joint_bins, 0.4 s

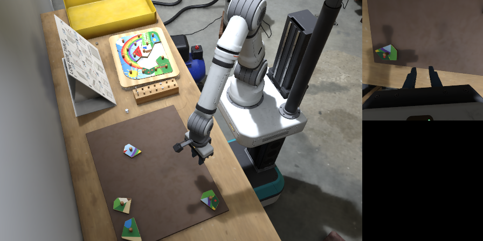R joints -37 18 127 -1 36 22, 383 243 980, 0 -1 -100, 27 -96 1, 30. Torso joints 543. Base. Camera 652 827 2078, -20 -56 -80, -94 34 -1

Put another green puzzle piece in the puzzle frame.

96 155 88 128 141 116 70 128 128 128 128
